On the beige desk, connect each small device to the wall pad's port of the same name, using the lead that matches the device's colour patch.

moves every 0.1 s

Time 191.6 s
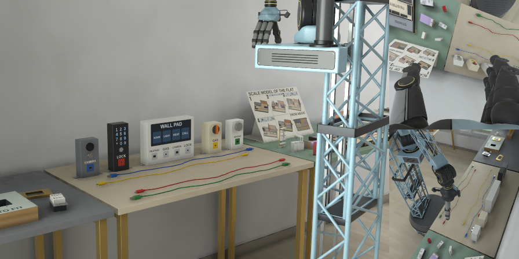C511 R594525914500600501438501422152t500408676i530590678m500590678r470590678e614397817

hold
Ri500503499r500503499
Ri500513494r500513494
Ri500520490r500520490
Ri500527483r500527483
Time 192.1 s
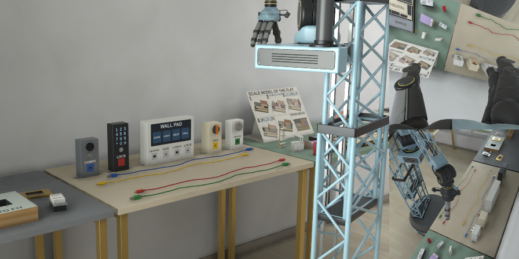C511 R594525914500600501438501422152t500408676i530606671m500590678r470606671e614397817

Ri500521485r500521485
Ri500513490r500513490
Ri500507494r500507494
hold
hold
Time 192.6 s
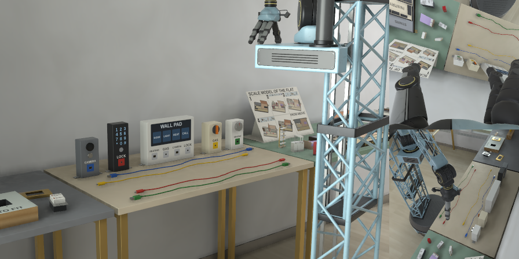C511 R594525914500600501438501422152t500407676i530624657m500590678r470624657e614397817

R501505495501502500500t500504500m500497500
R502514488502505500500t500507500m500493500
R504525480503509501500t500510500m500490500
R506535472504513501500t500510499m500490499
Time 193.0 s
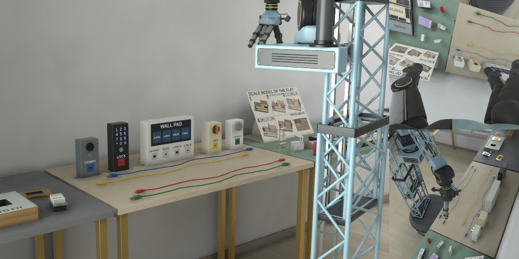C511 R595531909500600503432502426145t500415676i530625657m500582679r470625657e614396815

R507540467504515501500t500509499m500490499
R507541465505515501500t500508500m500490500
R507541465505516501500t500507500m500490500
R507542465505516501500t500506500m500490500
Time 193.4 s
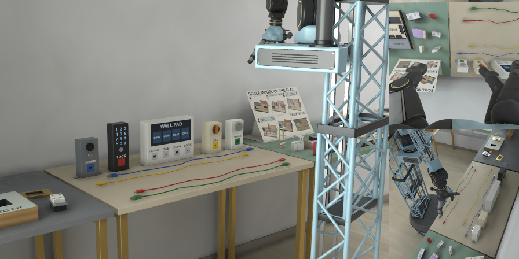C511 R598547897500600509419505442124t500424676i530625657m500571678r470625657e611394813

R508542466505516501500t500507500m500489500
R508542466504515501500t500508500m500489500
R508541466504515501500t500508499m500489500
R507541466505515501500t500508500m500489500
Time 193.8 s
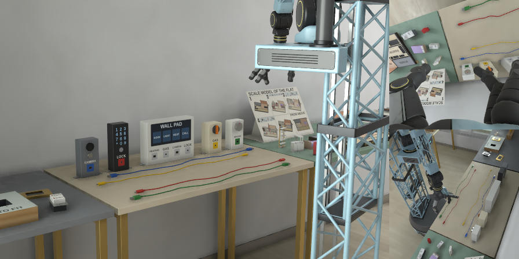C511 R601568881501599517406507466099t500433676i530625657m500556678r470625657e605397816

R507541466505515501500t500508500m500489497
R507542466505515501500t500509500m500489492
R507536471504513500500t500510500m500489488
R505526478503510500500t500510500m500490486
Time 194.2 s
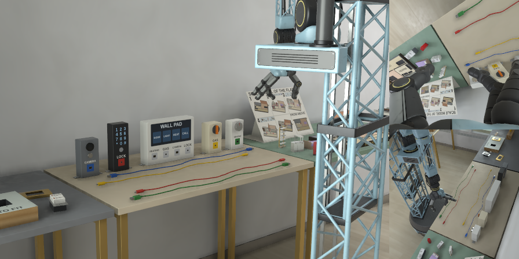C511 R604585867504597523401507488074t500443676i530625657m500540670r470625657e597406825

R502515487502506500500t500509499m500490490
Rt500509494m500490495
R501501499t500510489m500490498
Rt500511485m500494499
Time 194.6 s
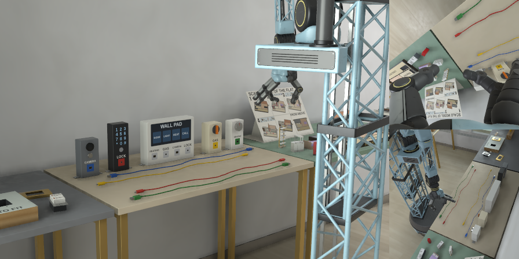C511 R605589864505597525400507493053t500453673i530625657m500529660r470625657e594409827

Rt500510487m500495500
Rt500510492
Rt500508497 B507500500
Rt500506500 B521500500
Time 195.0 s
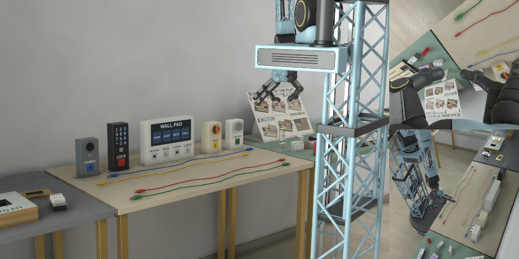C511 R605589865505597525400507493032t500468657i530625657m500523660r470625657e594409828

Rt500505501 B536500500
Rt500503500m500499499 B547500500
Rt500505498i500497503m500493497r500497503 B551500500
Rt500502500i500500501m500501500r500500501 B547500500
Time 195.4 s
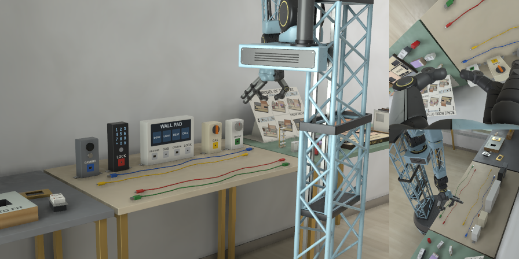C511 R592589875505597525400507493027t500472658i530625657m500522660r470625657e579409839

B537500500
Rt500501501 B523500500
R501499498i500501499r500501499
hold
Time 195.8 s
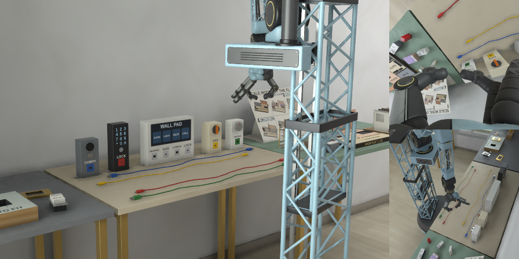C511 R581589883505597525401507493026t500474658i530623658m500523660r470623658e570409846

Ri500502498r500502498
hold
hold
hold
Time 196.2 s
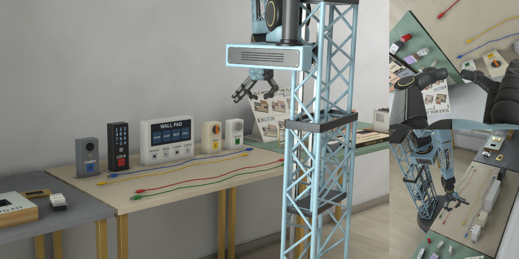C511 R581589883505597525401507493025t500475658i530623659m500524660r470623659e571409845

hold
R502504498501503500500
R505511496502507500500
R510521491504512501500
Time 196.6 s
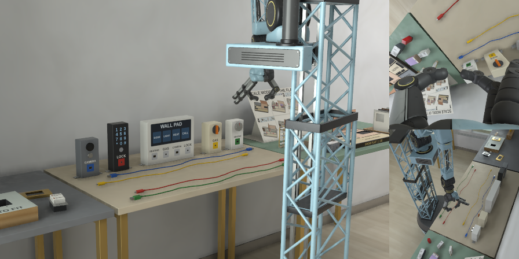C511 R582591882506596526400507498025t500475658i530623659m500524660r470623659e570411847

R515531488505515501500
R518538486505516501500
R518541485505516501500
R517541485505515501500e511546531
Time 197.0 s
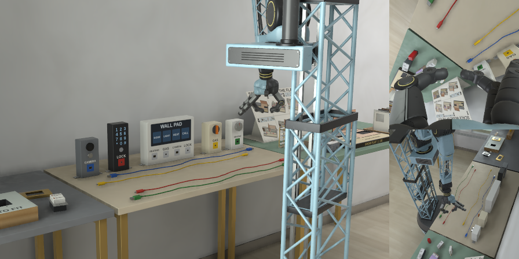C511 R588604877510595530402505518025t500475658i530623659m500524660r470623659e570426859

R516540485505515501500
R517539486505516501500
R516539486505516501500
R516540486505516501500e517552522
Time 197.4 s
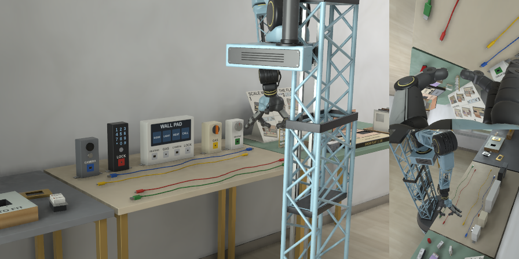C511 R597624871517593534410500544025t500475658i530623659m500524660r470623659e576447870

R517541485505515501500e520554520
R517543486505515501500e520556517
R513542488505514501500e517555513
R509534491504510501500
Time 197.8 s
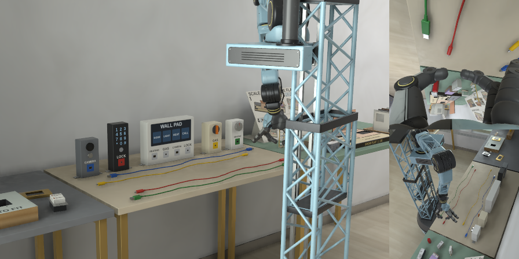C511 R604642865524590536423495563025t500475658i530623659m500524660r470623659e584471878

R505524495502506501500
R502512498501503500500
R500503499
R500500499500500500500
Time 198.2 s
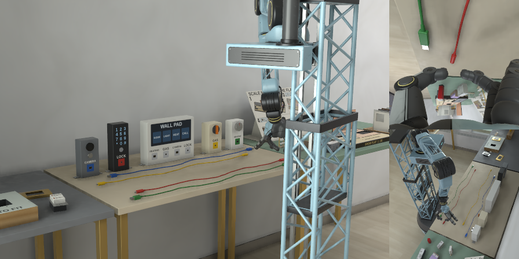C511 R605649864525590537427493568025t500475658i530623659m500524660r470623659e585479879

hold
R500502500
R499511500
R499521499500499500500e501522502
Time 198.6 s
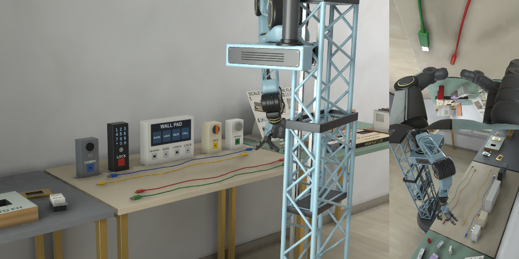C511 R605651864525590536427493568025t500475658i530623659m500524660r470623659e585481879

R499525499e502526502
R499522499500499500500e501524501
R499512500
R500504499
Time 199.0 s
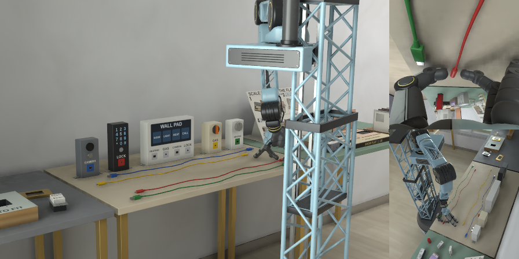C511 R605659863525590537426493567025t500475658i530623659m500524660r470623659e585490880

Ri500502498
hold
R500501500t500502500m500498500r500502498
R500503500t500505500m500495500
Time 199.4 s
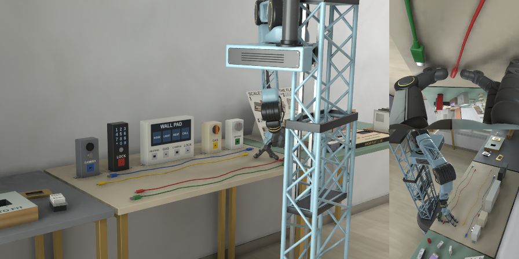C511 R605659863525590537426493567024t500476658i530623659m500523660r470622659e586490880

R500505500
Rm500495500
R499505501m500495500
Rt500502501m500495500
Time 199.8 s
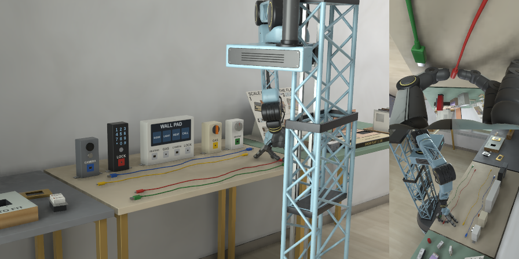C511 R605660863525590537426493567014t500479657i530624658m500516660r470622660e586490880

Rt500502501m500495500
Rt500503501m500495500
Rm500495500
Rt500498501m500499500
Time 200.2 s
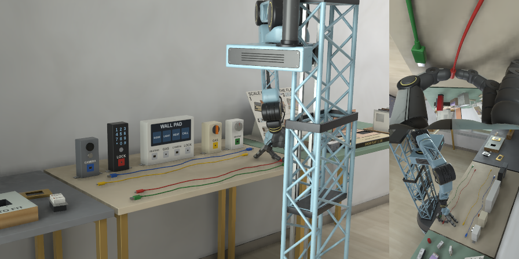C511 R605660863524590537426493567008t500481657i530624658m500512660r470622660e586490880

Rt500507497i500499501m500487492r500501499
Rt500515492i500495504m500475482r500497502
Rt500521487i500491507m500469474r500494505
R499505501t500521487i500489509m500469475r500493506
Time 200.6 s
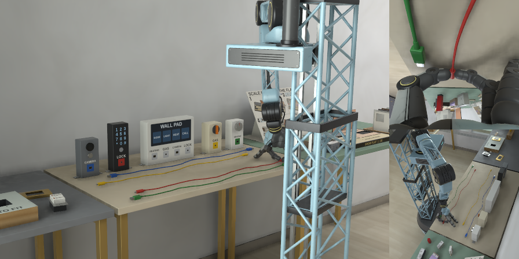C511 R605660863524590537426492566006t500481656i530621660m500510659r470615665e587491880

R500505501t500523486i500489509m500467474r500495504
Ri500489509r500495503
R501505500499500498500i500489508m500466472r500496503
Rt500522486i500489508
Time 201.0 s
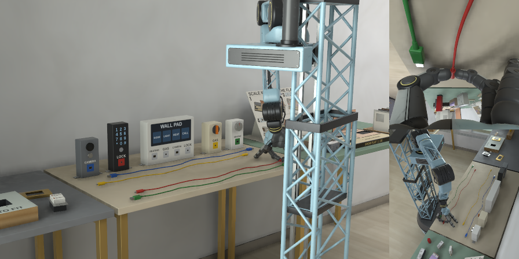C511 R605660863522590538426491566005t500482657i530619662m500511660r470607671e588491880

Ri500490507r500501499
Ri500506495r500508494
Ri500510491r500509493
Rr500508494
